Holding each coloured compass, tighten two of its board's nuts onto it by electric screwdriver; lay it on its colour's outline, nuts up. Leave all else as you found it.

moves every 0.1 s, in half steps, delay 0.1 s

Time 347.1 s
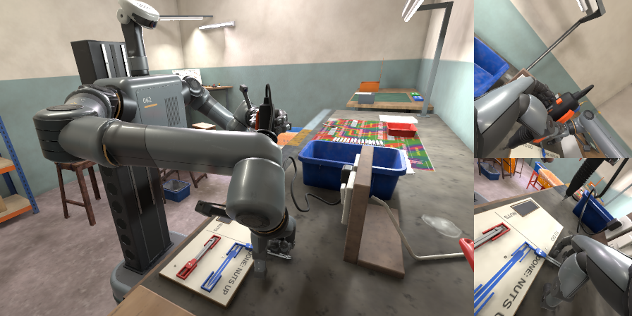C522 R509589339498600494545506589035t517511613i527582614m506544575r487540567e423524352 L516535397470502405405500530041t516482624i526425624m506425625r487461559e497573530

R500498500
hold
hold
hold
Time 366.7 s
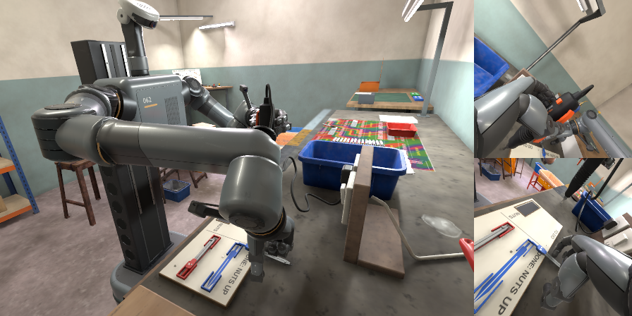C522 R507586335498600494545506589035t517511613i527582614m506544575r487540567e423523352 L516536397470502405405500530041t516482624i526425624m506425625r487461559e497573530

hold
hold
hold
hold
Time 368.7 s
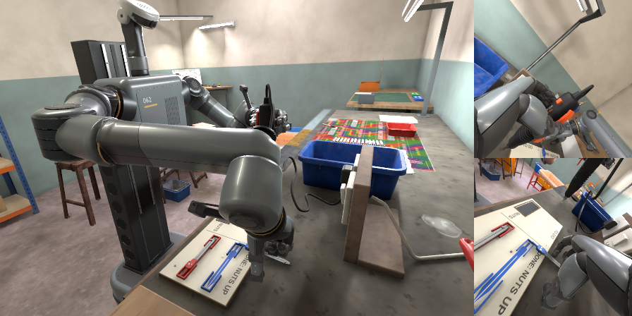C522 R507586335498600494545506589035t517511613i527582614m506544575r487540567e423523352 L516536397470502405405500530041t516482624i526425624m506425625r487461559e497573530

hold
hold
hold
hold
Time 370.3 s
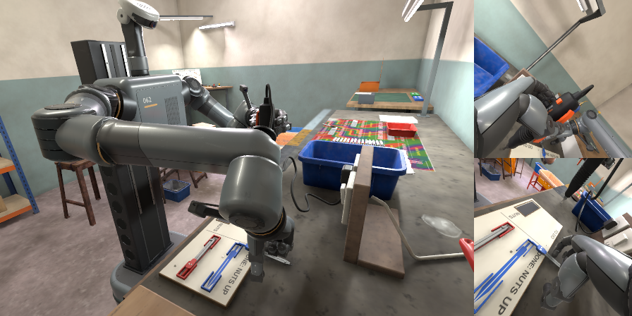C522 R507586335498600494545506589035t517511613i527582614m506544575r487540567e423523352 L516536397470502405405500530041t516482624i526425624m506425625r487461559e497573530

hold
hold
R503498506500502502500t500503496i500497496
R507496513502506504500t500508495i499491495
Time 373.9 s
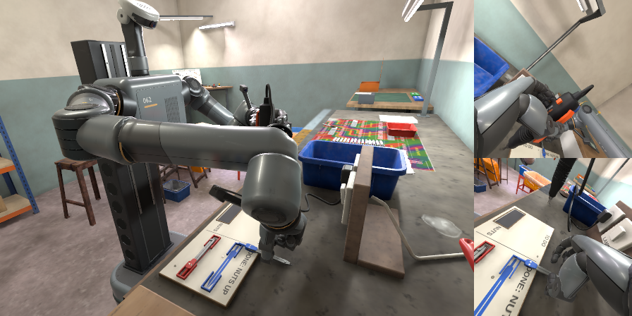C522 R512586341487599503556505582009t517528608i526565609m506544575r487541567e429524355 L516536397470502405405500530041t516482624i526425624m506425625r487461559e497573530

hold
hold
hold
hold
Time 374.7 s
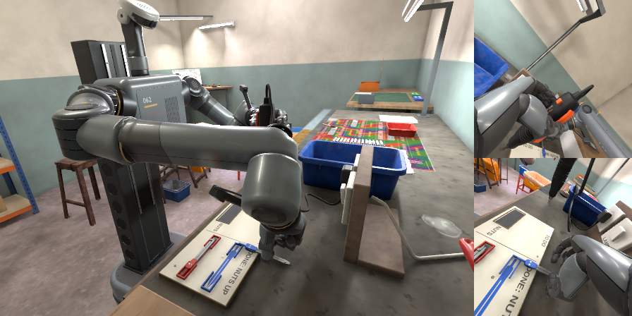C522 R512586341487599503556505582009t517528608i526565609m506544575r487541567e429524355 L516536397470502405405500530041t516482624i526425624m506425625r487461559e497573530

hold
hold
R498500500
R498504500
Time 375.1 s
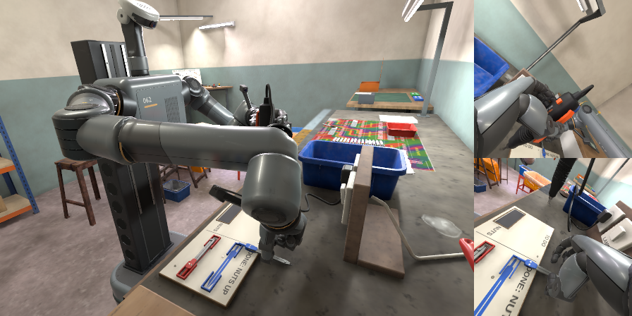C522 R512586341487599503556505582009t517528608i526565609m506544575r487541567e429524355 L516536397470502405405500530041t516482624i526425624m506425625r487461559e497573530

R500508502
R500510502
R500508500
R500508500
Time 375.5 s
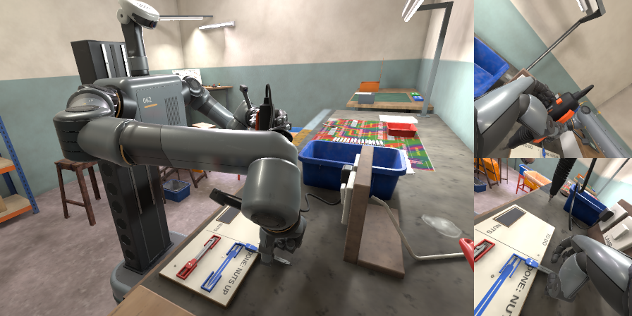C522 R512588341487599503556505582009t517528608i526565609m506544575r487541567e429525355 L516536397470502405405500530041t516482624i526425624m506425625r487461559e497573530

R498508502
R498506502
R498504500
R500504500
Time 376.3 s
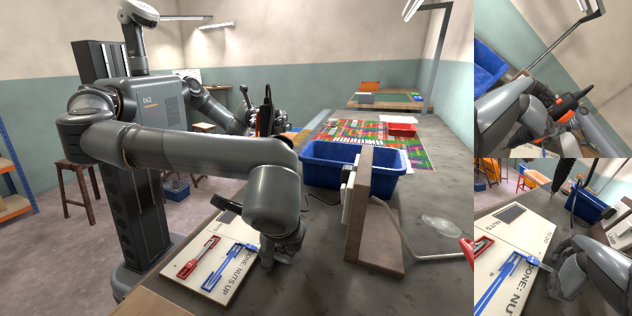C522 R512590341487599503556505583009t517528608i526565609m506544575r487541567e430526355 L516535397470502405405500530041t516482624i526425624m506425625r487461559e497573530

R500504500
R500504502
R500498500
R498498500
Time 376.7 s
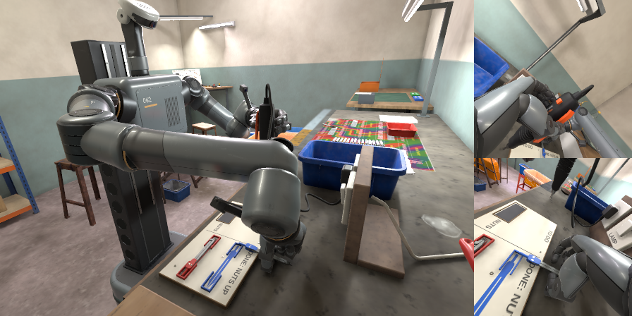C522 R512591341487599503556505582009t517528608i526564608m506544575r487541567e430527356 L516535397470502405405500530041t516482624i526425624m506425625r487461559e497573530

hold
hold
hold
hold
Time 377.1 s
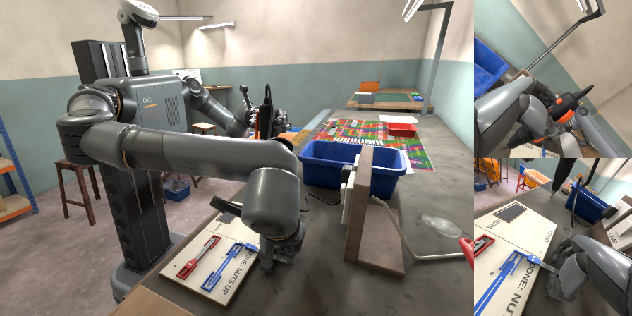C522 R511591341487599503556505583009t517528608i526564609m506544575r487541567e430527355 L516535397470502405405500530041t516482624i526425624m506425625r487461559e497573530

hold
hold
hold
Ri500500501
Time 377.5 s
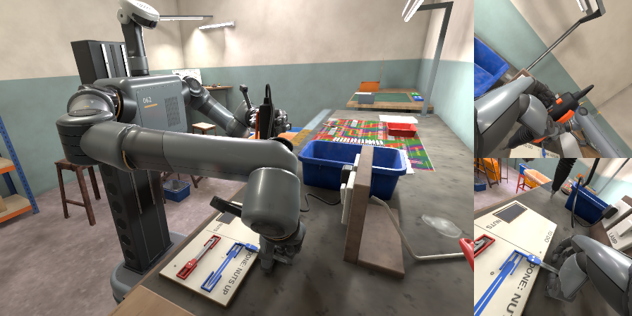C522 R511591341487599503556505582009t517528608i526565609m506544575r487541567e430527355 L516535397470502405405500530041t516482624i526425624m506425625r487461559e497573530

hold
hold
hold
Ri500501500
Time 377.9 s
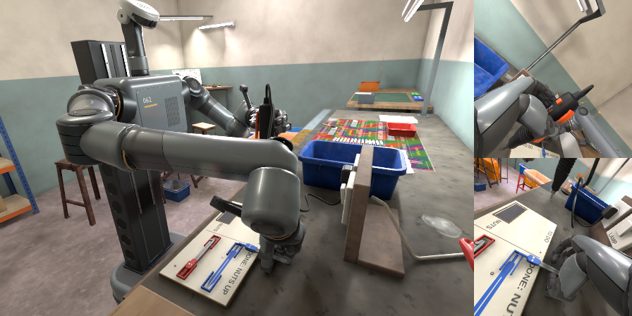C522 R511591341487599503556505582009t517528608i526564609m506544575r487541567e430527355 L516535397470502405405500530041t516482624i526425624m506425625r487461559e497573530

hold
hold
hold
hold
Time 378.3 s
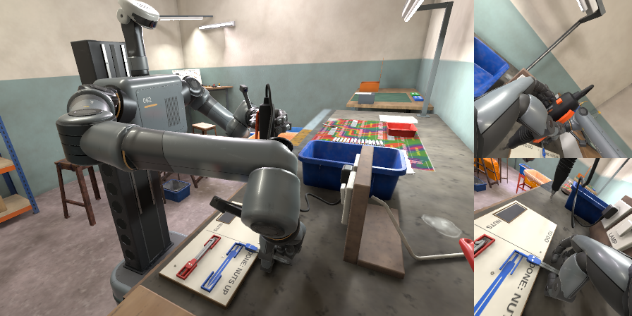C522 R511591341487599503556505582009t517528608i526565609m506544575r487541567e430527355 L516535397470502405405500530041t516482624i526425624m506425625r487461559e497573530

hold
hold
hold
hold
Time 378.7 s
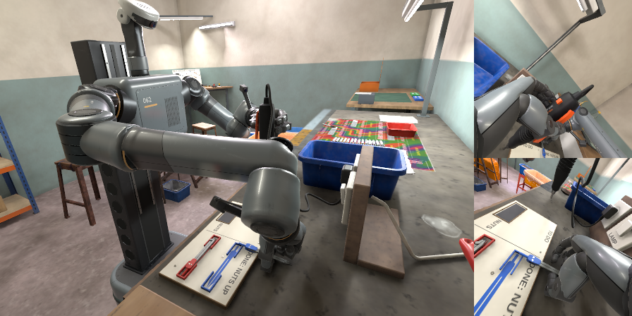C522 R511591341487599503556505582009t517528608i526565609m506544575r487541567e430527355 L516535397470502405405500530041t516482624i526425624m506425625r487461559e497573530

hold
hold
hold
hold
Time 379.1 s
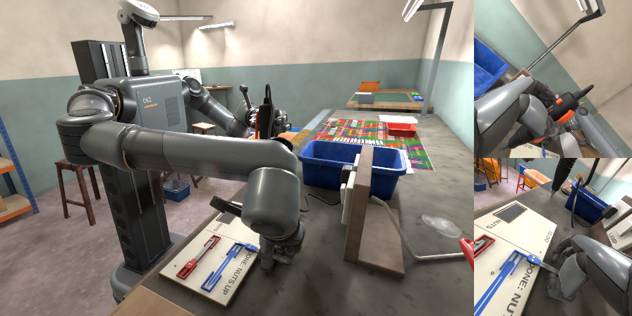C522 R511591341487599503556505582009t517528608i526565609m506544575r487541567e430527355 L516535397470502405405500530041t516482624i526425624m506425625r487461559e497573530

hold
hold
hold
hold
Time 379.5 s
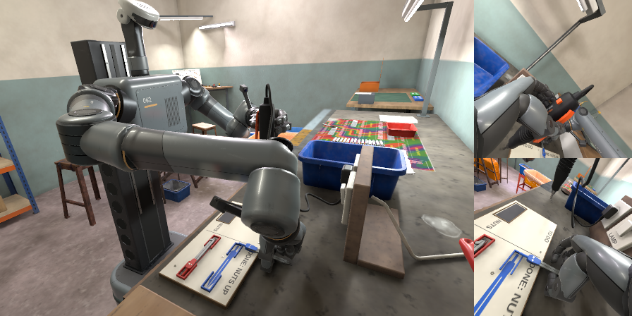C522 R511591341487599503556505582009t517528608i526565609m506544575r487541567e430527355 L516535397470502405405500530041t516482624i526425624m506425625r487461559e497573530

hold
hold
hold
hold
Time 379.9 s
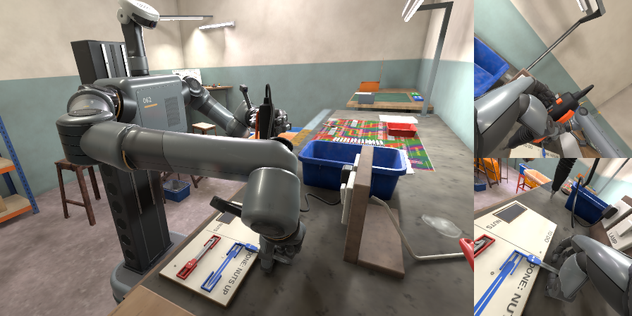C522 R511591341487599503556505583009t517528608i526565609m506544575r487541567e430527355 L516535397470502405405500530041t516482624i526425624m506425625r487461559e497573530

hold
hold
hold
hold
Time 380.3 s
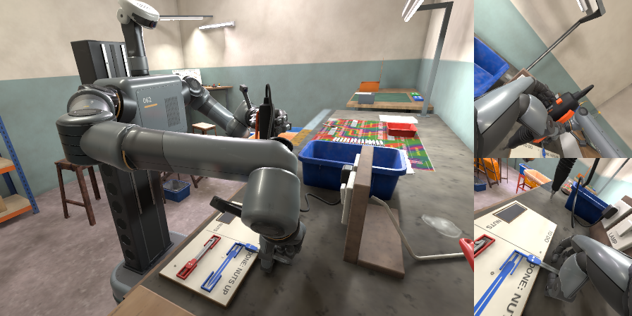C522 R511591341487599503556505583009t517528608i526565609m506544575r487541567e430527355 L516535397470502405405500530041t516482624i526425624m506425625r487461559e497573530

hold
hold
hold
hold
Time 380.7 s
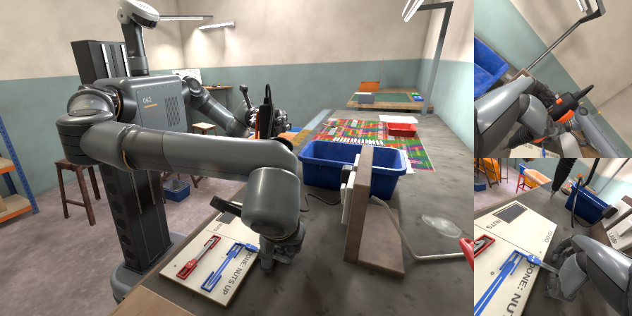C522 R511591341487599503556505582009t517528608i526565609m506544575r487541567e430527355 L516535397470502405405500530041t516482624i526425624m506425625r487461559e497573530

Ri500500501
hold
hold
hold
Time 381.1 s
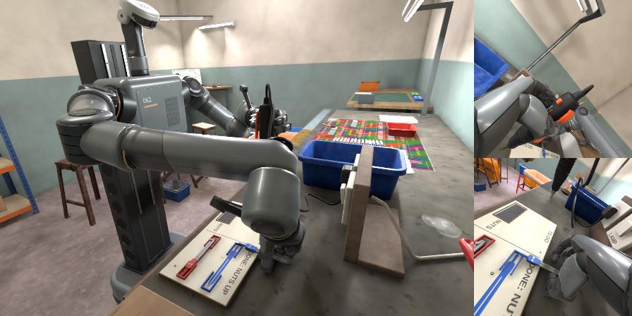C522 R511591341487599503556505582009t517528608i526564609m506544575r487541567e430527355 L516535397470502405405500530041t516482624i526425624m506425625r487461559e497573530

Ri500501500
hold
hold
hold
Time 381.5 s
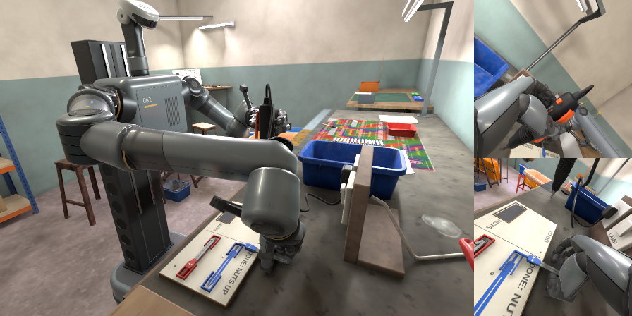C522 R511591341487599503556505583009t517528608i526565609m506544575r487541567e430527355 L516535397470502405405500530041t516482624i526425624m506425625r487461559e497573530

hold
hold
hold
R500494500t500504500i500496500
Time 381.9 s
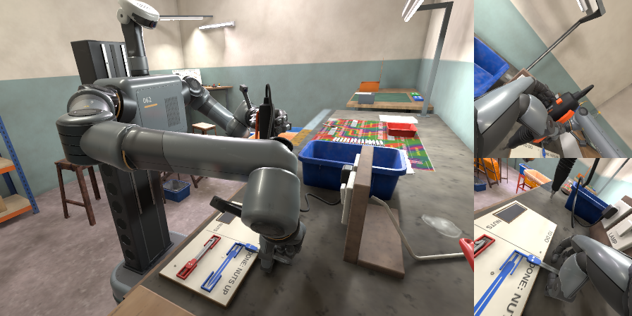C522 R511591341487599503556505582009t517528608i526565609m506544575r487541567e430527355 L516535397470502405405500530041t516482624i526425624m506425625r487461559e497573530

R500488502t500505500i500495500
Rt500504500i500495500
Ri500495500
R500498500i500495500
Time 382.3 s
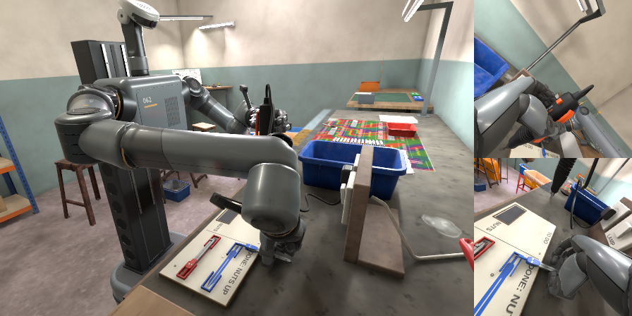C522 R511589342487599503556505582002t517533608i525559609m506544575r487541567e429526355 L516535397470502405405500530041t516482624i526425624m506425625r487461559e497573530

Rt500502500i500495500
Rt500503500i500495500
Rt500504500i500495500
Rt500501499i500498499m500500499
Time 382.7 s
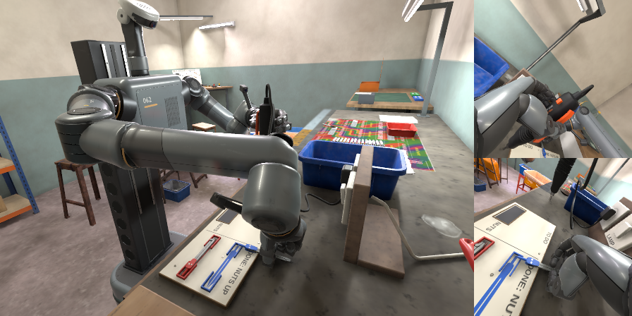C522 R512589341487599503556505582000t517534608i525554610m506544575r487541567e430526355 L516535397470502405405500530041t516482624i526425624m506425625r487461559e497573530

R498500500t501503498i500497497m500500497r500500498
Rr500500497
Rt501505498i500495497m500500497r500500497
Rt501505498i500494497m500500497r500500497
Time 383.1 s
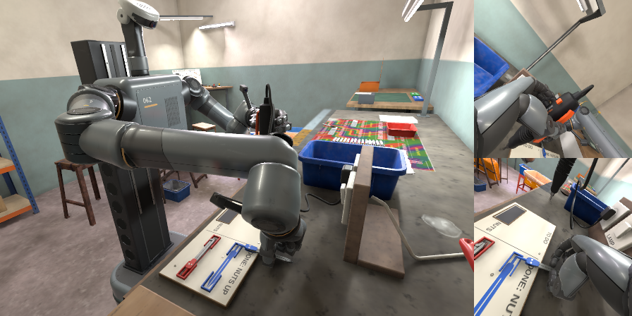C522 R512589341487599503556505583000t517534607i525554609m506544572r487541564e430526355 L516536397470502405405500530041t516482624i526425624m506425625r487461559e497573530

Rt501506498m500500497r500500497
Ri500493496m500500497r500500497
Rt501507497i499492496m500500497r500500497
hold
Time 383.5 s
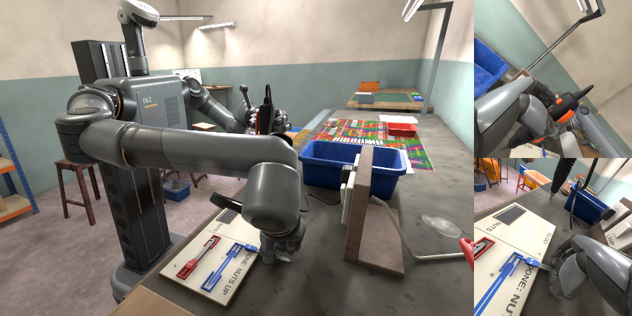C522 R512589341487599503556505583000t517534608i525554610m506544568r487541560e430526355 L516535397470502405405500530041t516482624i526425624m506425625r487461559e497573530

Rt501508497i499492495m500500497r500501498
hold
hold
Rm500501498r500501498
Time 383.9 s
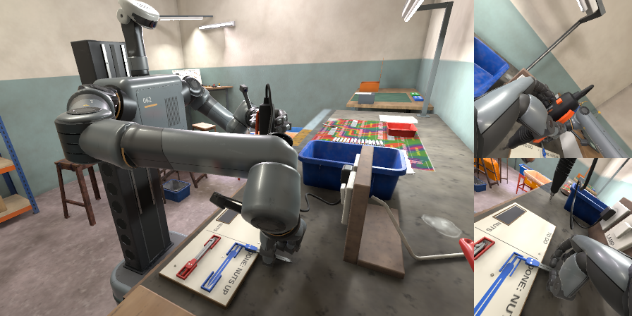C522 R512589341487599503556505583000t517534608i525554610m506544565r487542558e430526355 L516535397470502405405500530041t516482624i526425624m506425625r487461559e497573530

hold
hold
hold
hold
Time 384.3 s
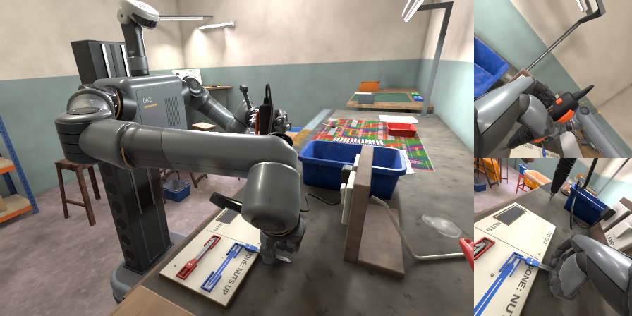C522 R512589341487599503556505582000t517534608i525554610m506545564r486543557e430526355 L516535397470502405405500530041t516482624i526425624m506425625r487461559e497573530

hold
hold
hold
hold
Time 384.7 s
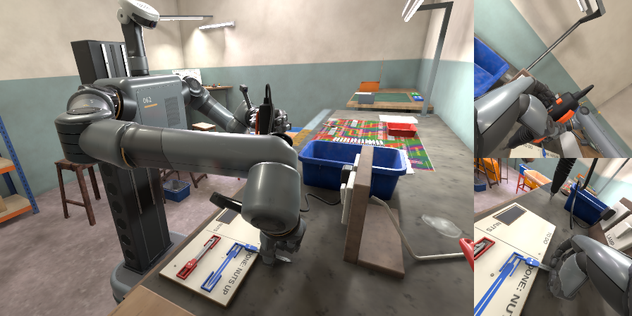C522 R512589341487599503556505582000t517534608i525554610m506545564r486543557e430526355 L516535397470502405405500530041t516482624i526425624m506425625r487461559e497573530

hold
hold
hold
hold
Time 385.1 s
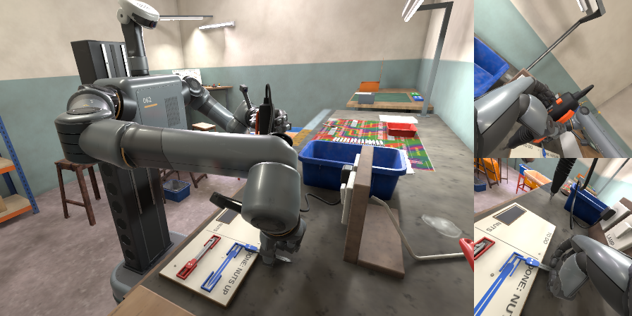C522 R512589341487599503556505582000t517534608i525554610m506545564r486543557e430526355 L516535397470502405405500530041t516482624i526425624m506425625r487461559e497573530

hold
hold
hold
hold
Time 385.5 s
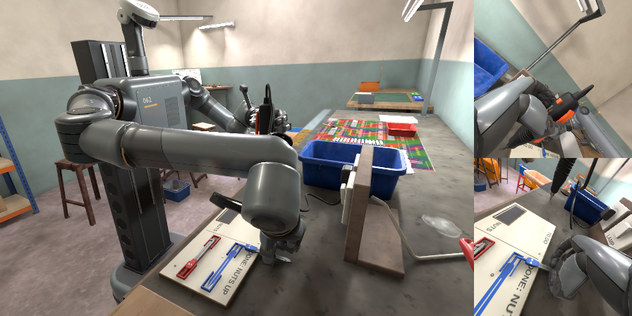C522 R512589341487599503556505582000t517534608i525554610m506545564r486543557e430526355 L516535397470502405405500530041t516482624i526425624m506425625r487461559e497573530

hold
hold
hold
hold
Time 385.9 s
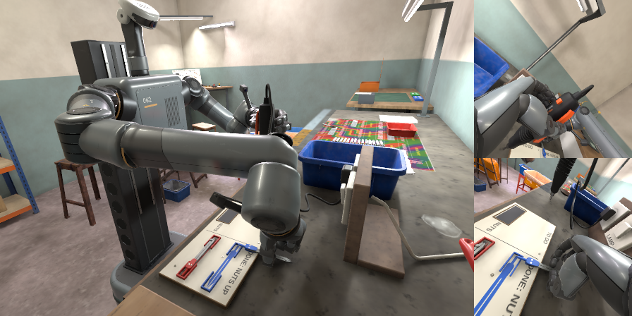C522 R512589341487599503556505582000t517534608i525554610m506545564r486543557e430526355 L516535397470502405405500530041t516482624i526425624m506425625r487461559e497573530

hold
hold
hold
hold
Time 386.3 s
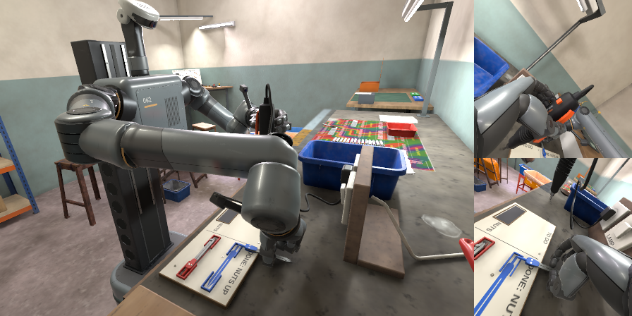C522 R512589341487599503556505583000t517534608i525554610m506545564r486543557e430526355 L516535397470502405405500530041t516482624i526425624m506425625r487461559e497573530

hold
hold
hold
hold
